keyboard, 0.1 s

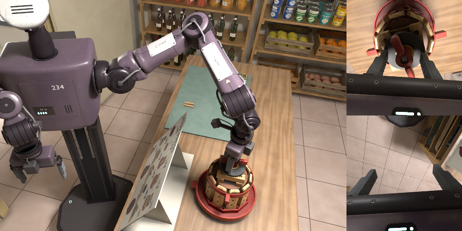R -393 758 501, 0 100 0, 99 0 15, 110. L 221 779 582, 0 100 0, 56 0 83, 62. Base. Camera 1856, 1 70 72, 100 -2 0

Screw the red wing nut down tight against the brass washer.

L> x40
